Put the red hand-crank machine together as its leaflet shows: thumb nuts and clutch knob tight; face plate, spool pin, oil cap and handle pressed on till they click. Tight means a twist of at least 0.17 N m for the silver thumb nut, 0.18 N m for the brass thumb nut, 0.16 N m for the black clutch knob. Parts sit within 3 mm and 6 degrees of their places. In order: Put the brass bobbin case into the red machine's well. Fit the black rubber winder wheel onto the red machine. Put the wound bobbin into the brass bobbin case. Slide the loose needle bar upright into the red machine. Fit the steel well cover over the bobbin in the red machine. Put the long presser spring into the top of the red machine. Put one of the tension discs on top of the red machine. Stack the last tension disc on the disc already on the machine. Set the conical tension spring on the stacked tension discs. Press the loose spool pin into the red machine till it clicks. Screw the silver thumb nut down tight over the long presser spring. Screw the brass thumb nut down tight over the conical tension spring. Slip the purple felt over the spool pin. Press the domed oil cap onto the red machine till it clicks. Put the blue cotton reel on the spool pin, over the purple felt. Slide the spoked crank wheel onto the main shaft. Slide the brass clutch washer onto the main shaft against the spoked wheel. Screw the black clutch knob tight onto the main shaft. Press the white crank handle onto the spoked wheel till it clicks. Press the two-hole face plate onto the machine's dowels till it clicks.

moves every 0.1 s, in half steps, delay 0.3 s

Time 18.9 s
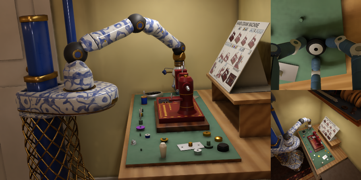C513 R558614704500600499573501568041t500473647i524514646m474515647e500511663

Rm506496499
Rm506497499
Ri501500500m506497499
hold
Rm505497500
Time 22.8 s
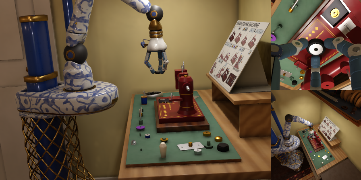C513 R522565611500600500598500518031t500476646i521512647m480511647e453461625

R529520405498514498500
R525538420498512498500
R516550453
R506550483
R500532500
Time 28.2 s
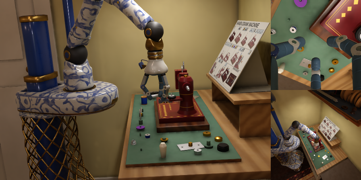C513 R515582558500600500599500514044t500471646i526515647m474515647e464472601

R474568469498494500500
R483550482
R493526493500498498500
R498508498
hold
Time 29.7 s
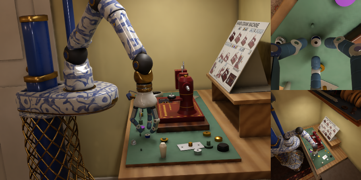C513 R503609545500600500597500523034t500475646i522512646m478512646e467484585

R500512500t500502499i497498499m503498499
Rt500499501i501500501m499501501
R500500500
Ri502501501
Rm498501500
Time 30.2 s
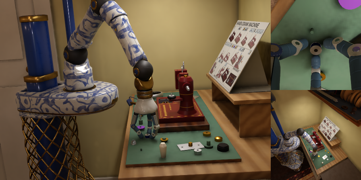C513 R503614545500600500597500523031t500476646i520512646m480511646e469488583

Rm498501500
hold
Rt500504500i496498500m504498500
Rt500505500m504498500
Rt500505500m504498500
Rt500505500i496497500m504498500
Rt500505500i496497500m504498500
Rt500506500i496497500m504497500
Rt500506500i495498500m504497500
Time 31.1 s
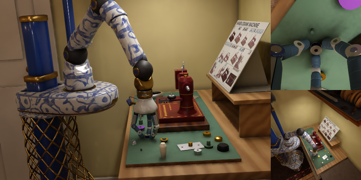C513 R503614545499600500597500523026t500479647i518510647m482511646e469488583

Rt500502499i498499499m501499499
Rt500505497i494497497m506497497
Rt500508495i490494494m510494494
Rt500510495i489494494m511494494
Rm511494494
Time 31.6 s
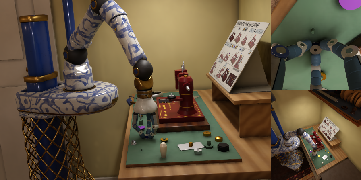C513 R503614545499600500597501523018t500483648i514508647m485509647e469488583

hold
Ri490494494
hold
R500492500
R500474502
R500454512
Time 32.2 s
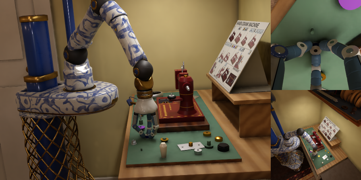C513 R503614545500600500597500523015t500484646i513508646m486509646e469488583

R498436541
R497432567
R496440587500502500500
R498452599
R501460607
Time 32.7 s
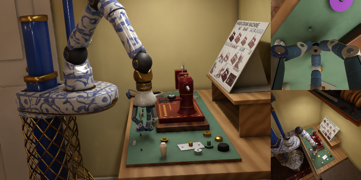C513 R503607547500600500597500523015t500484646i513507646m486509646e466481588

R507466608502500502500
R511472610
R519480610502502502500
R527488609
R535496606
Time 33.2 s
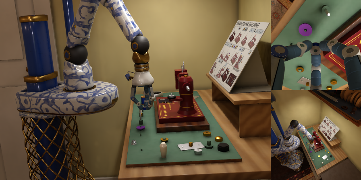C513 R503593574500600499598500522015t500484646i513507646m486509646e460468606

R543504603
R548512600
R554520596502502500500
R557524593
R559528591
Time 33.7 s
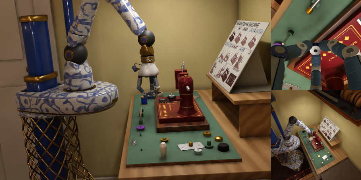C513 R511590602500600499598501521015t500484646i513507646m486509646e461465619

R554530581
R539534561
R521532537
R508518515
R503504504
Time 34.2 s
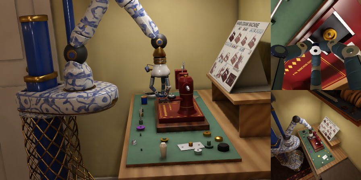C513 R526597627499600499598501520015t500484646i513507646m486509646e474471627

R500498500502502500500
hold
R500500498
R500502498
R502504498
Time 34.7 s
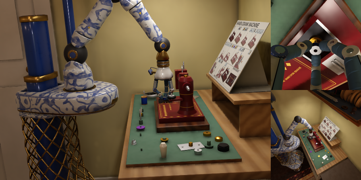C513 R529601632499600500598501519015t500484646i513507646m486509646e479474629

R502508500
R502508500498500498500
R500508500
R500508500
R500510498
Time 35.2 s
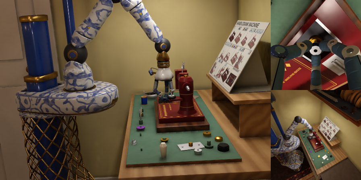C513 R529602631499600501598501519015t500484646i513507646m486509646e480475629

R500510500
R498508500
hold
R500500500
hold
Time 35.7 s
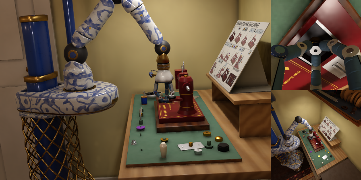C513 R529605631500600500598500519015t500484646i513507646m486509646e481476629

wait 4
Rt500507497i493495496m508494495
Rt500502499i497498499m503498499
Rt500499500i501500500m499500500
Rt500499500i501501500m499501500
Rt500499500i502501500m499501500
Rt500498500i502501500m498502500
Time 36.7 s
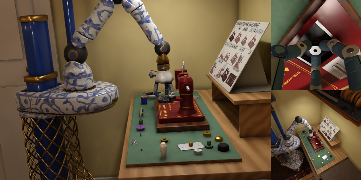C513 R529605631500600500598500519016t500483647i513507646m486508646e481476630

hold
Ri501501500
Rt500499500i501501500m499500500
Ri501501500
hold
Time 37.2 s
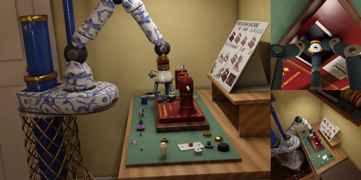C513 R529605631500600500598500519022t500481647i516509646m483510646e481476630

hold
R500478500
R498460498500496500500
R481462493500474502500
R466478487500450502500
R457486484500436500500
R455490482500432500500
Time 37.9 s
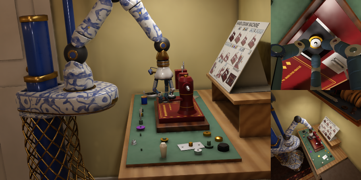C513 R529600631500600500598500522024t500480647i517510646m483510646e478474629

R453492482500432502500
R453492482500432502500
R453492482500430500500
R455492480500430500500
R457492482498432502500
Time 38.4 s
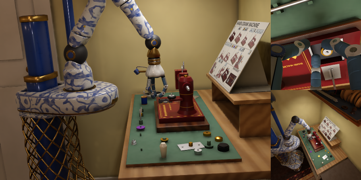C513 R517596627500600500568500573024t500480647i517510646m483510646e470468623

R457496482498432502500
R460500485500430502500
R464504485500430500500
R472516490500432500500
R481530495500436502500
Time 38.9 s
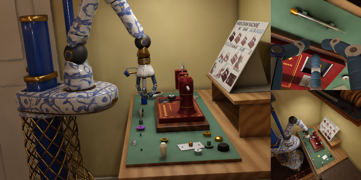C513 R506595622500600499517501599024t500480647i517510646m483510646e461465619

R494542497500450502500
R498544498500466500500
R498528500500482500500
R498510500
hold
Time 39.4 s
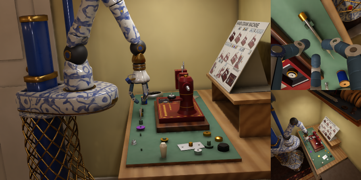C513 R500602620499600500457499590024t500480647i517510646m483510646e462466613

hold
hold
hold
R500510500t500505500i496498501m503498501
R500522502
R500528502500500498500i497498500m504498500
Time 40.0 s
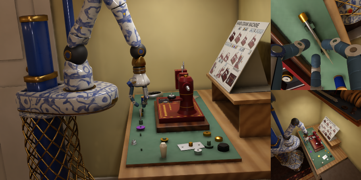C513 R500604620499600500453500588024t500480647i517510646m483510646e465468612

R500524500t500504499i495497498m505497498
R500522500t500500499i499500500m501499500
R502520500t500499500
R500512500
Ri501500500
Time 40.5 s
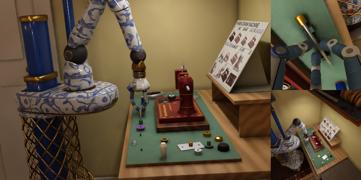C513 R500610620500600500453500588013t500486646i512507646m487507646e470471612

hold
R500500500
Rt500503500i497498500m503498500
Rt500505500i495497500m505497500
Rt500505500m505497500
Rt500500499i499500499m506497499
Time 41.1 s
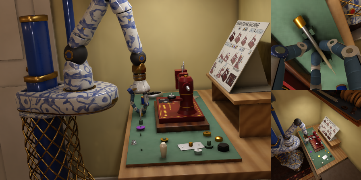C513 R500612620500600500453500588015t500484647i513508647m486508647e473473613

Rt500499499m506497499
Rt500499500m506497499
Rt500505498i491495496m507497496
Rt500511496i485491492m512495492
Rt500514493i480489488m516492488
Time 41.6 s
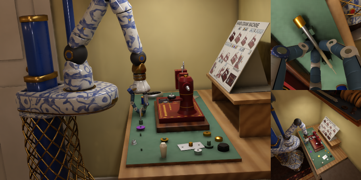C513 R500612620500600500453500588009t500487646i513507648m491504647e473473613

hold
Rm515494490
Rt500510495
hold
hold
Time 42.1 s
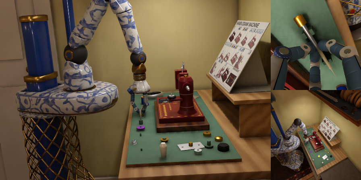C513 R500612620500600500453500588003t500491645i511506647m494501645e473473613

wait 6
Rm514495491
R500498500
R500484500498500500500
R500464500496500499500
R509440505481496497500
R522418511465494493500
R537408519454492492500
R549408519450492491500
R557410520448492491500
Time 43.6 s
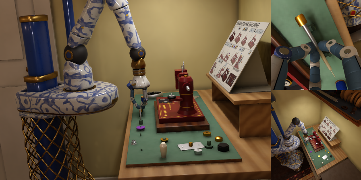C513 R501605620501600494452506588003t500491645i511506647m494501645e467468618

R562408522446492491500i481488488m515496491
R564410521446492491500
R564410521446492491500
R562414522447494493500
R561412520447494493500
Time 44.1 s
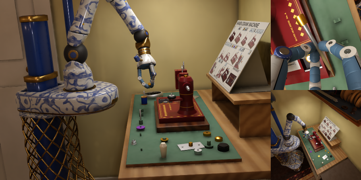C513 R514581624511587453448546572003t500491645i511507647m494501645e459462636

R563414519445494494500
R563414519445496496500
R563414519445496496500
R563418518443496494500
R555444515443496494500
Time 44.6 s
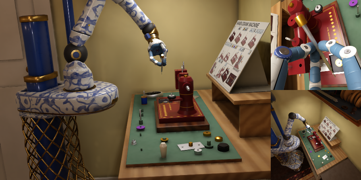C513 R530556628519556419448576540003t500491645i511506647m494501645e467467645

R544478512445498496500m514496492
R527514508459498498500e543556549
R510540503475498497500e529548546
R500536500488498498500e515530532
hold
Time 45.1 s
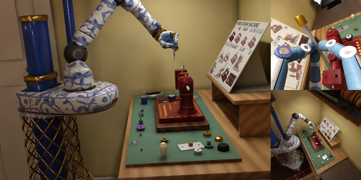C513 R545539632522511403450587499003t500491645i511506647m494502645e480479657

hold
hold
R500500500
R500504500498500500500
R502508500494500503500
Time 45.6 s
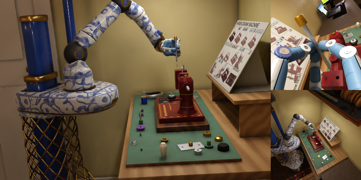C513 R546544632523500403451587488003t500491645i511506647m494502645e484486663

R502512500490500503500t500510494i482487488
R502512500490500501500e508518517
R500512500e503514520
R500512500e498510516
R500512500e499508510
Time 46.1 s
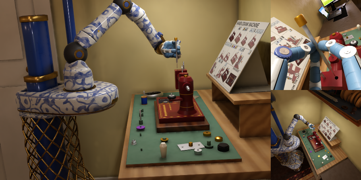C513 R547546632523495403450585484002t500492645i511506647m494502645e485488664

R500510500
R500510498
R500512498
R500512500
R500510500m513497493
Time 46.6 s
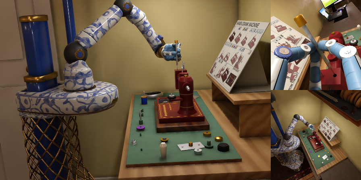C513 R547549632523494403450585483002t500492645i512506647m494502645e486490668

R498510500
R498510500
R500508500
hold
hold
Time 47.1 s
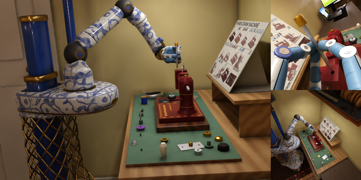C513 R547552632523494403450585483002t500492645i512506647m494502645e487492668

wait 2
R502502498498502498500
R503504495495502495500
R503504495495500495500
R501504496
R500508498498500498500
